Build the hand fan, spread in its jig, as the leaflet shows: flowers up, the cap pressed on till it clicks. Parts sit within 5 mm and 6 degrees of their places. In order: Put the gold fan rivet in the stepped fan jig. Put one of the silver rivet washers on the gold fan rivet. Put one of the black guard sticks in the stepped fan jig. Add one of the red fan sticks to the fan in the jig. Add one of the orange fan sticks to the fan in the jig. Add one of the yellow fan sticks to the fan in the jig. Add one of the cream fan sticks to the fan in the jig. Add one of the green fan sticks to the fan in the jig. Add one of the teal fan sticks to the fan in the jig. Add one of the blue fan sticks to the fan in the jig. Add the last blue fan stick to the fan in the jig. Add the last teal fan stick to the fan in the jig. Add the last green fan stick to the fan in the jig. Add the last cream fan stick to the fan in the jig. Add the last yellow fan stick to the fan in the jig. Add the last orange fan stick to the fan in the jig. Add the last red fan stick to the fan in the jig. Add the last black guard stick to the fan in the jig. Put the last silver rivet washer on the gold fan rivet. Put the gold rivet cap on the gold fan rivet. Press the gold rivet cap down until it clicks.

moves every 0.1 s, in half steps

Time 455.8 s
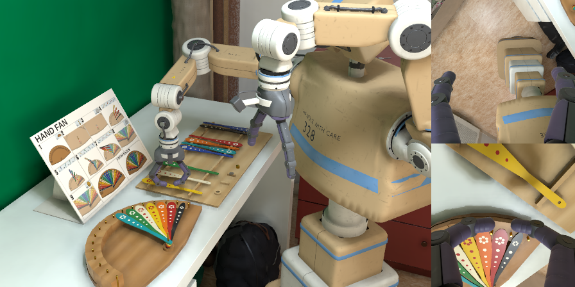C527 R465721612499600500599501510019t500482630i500517630e487628651 L527626484500600500455500590126t500575646i500426647e591563489

R553496629501562496500e562506612
R553498629500562498500
R551498627500560500500
R551498625502558498500
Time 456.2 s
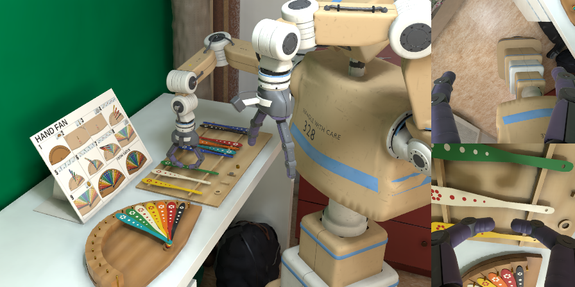C527 R476721640499600500594500465019t500482630i500517630e504630676 L527626485500600500455500590126t500575646i500426647e591562489

R551496625502558498500
R551496627500560498500
R553498627500562500500
R551498625502560500500e596500541
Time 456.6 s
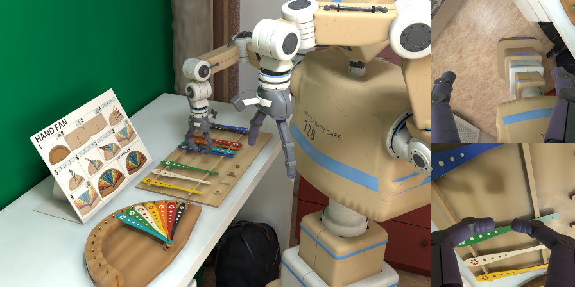C527 R487721667500600499569499428019t500482630i500517630e527633691 L527626485500600500455500590126t500575646i500426647e591563489

R552496623502558498500e581476526 Le496502501
R551496629502560498500e570460518
R548494630502560500500e561466513
R549494628502560500500
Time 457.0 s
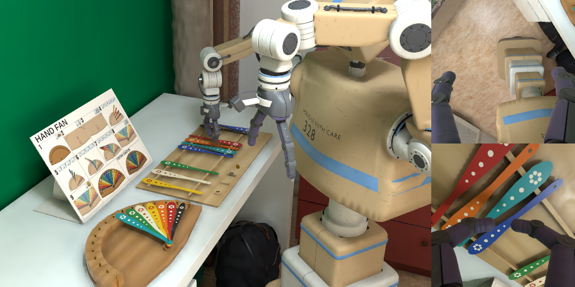C527 R497721695501600499531499405019t500482630i500517630e543627695 L527626484500600500455500590126t500575646i500426647e590563489

R550498622502560500500
R552500623502560500500
R549502618502556500500
R547506616504554501500
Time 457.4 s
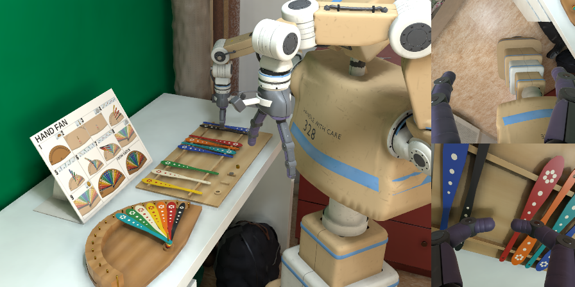C527 R508722721501600499488499401019t500482630i500517630e548626696 L527626484500600500455500590126t500575646i500426647e590562489

R541510603504548501500
R534510585502540500500
R522506559502528500500
R514502535502518500500
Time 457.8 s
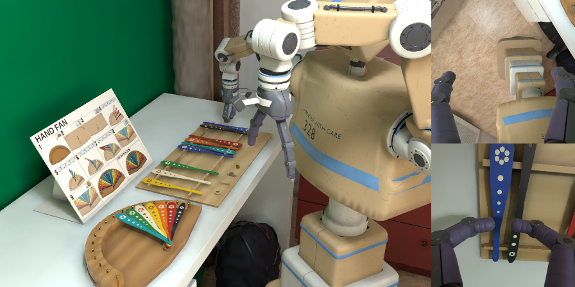C527 R514724738500600500462500407019t500482630i500517630e541630695 L527626485500600500455500590126t500575646i500426647e590563489

R507500517
R503498505502502500500
hold
hold
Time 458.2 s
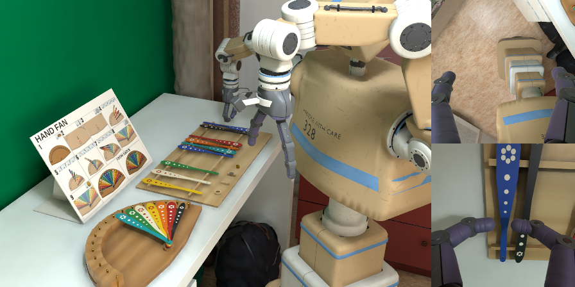C527 R514724739500600500460500408019t500482630i500517630e540631695 L527626484500600500455500590126t500575646i500426647e590562488

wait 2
R503496496
R501496492
hold
R501496496
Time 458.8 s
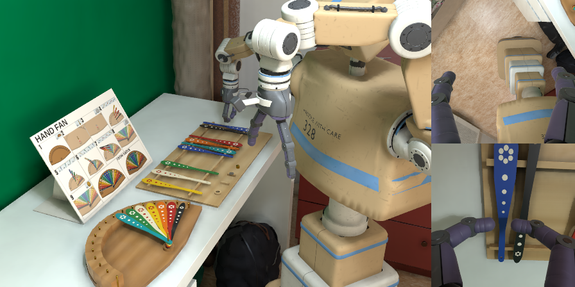C527 R514724738500600500460500408019t500482630i500517630e541631695 L527626484500600500455500590126t500575646i500426647e590562489

hold
hold
R502504498
R502510498
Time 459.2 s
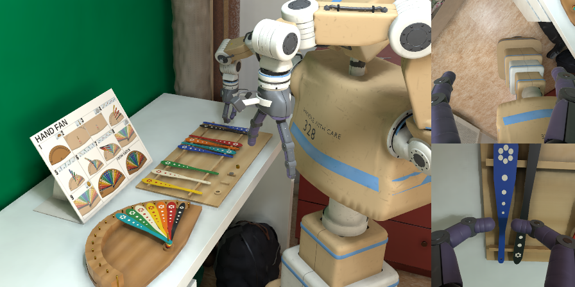C527 R514726738500600500460500408019t500482630i500517630e540631695 L527626484500600500455500590126t500575646i500426647e590562489

R502516498
R502520498
R502520498
R502516498
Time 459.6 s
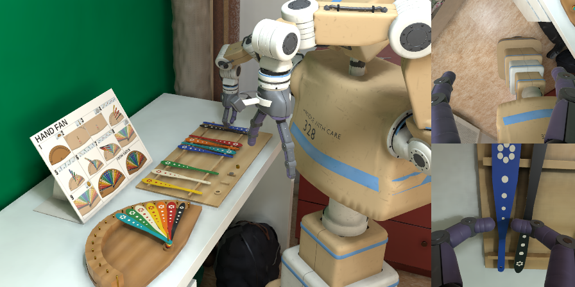C527 R514730738500600500460500408019t500482630i500517630e539634694 L527626484500600500455500590126t500575646i500426647e590562489

R502512498
R502508498
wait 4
Ri500501501
R504498499t500506500i500496500
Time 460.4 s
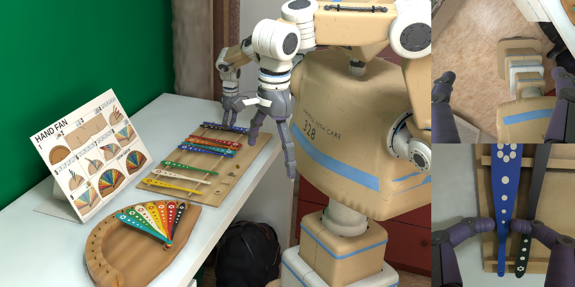C527 R514732738500600500460500408019t500482630i500517630e538635694 L527626484500600500455500590126t500575646i500426647e590562489

R506498503
R505500507i500495500
R505500507t500499500i500499500
Rt500500499i500496498
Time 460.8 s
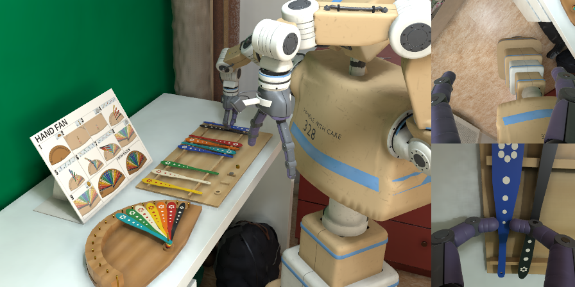C527 R514733740500600500460500408013t500486630i500515631e536636694 L527626484500600500455500590126t500575646i500426647e590562489

Rt500501498i500494497
R504496501t500502499
R504490499i500495498
R502480490500496500500
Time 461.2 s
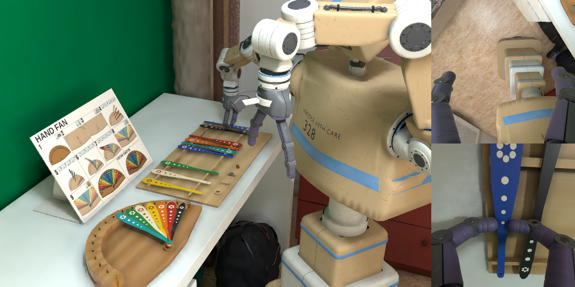C527 R515732740500600500460500408012t500485630i500514630e537636694 L527626485500600500455500590126t500575646i500426647e590562489

R496470475500488500500
R486462453500476500500t500503498e537474508
R476458427500462500500
R467462407498448500500
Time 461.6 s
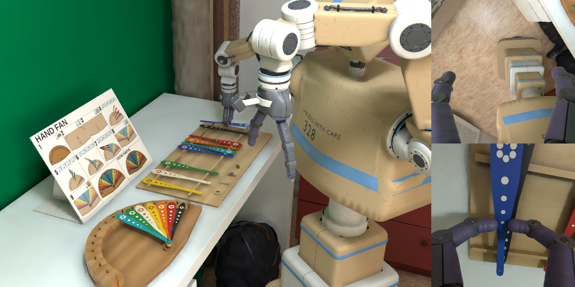C527 R511726731500600501476501403012t500485630i500514630e545630696 L527626484500600500455500590126t500575646i500426647e590563489

R461468388498436500500
R456480377498432500500
R455490372498430500500
R455498372498430500500e472506497
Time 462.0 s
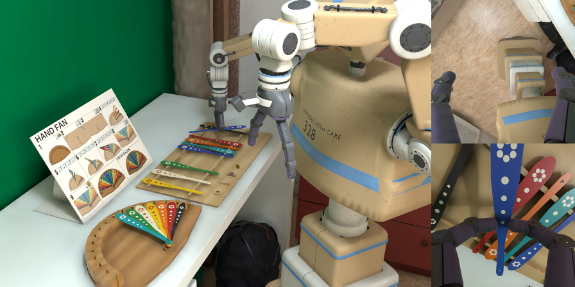C527 R502721707500600502525501403012t500485630i500514630e548625696 L527626484500600500455500590126t500575646i500426647e590563489

R455500372496430499500e456510494
R454498370496428499500e444512492
R456498377498430500500
R455498372498428500500
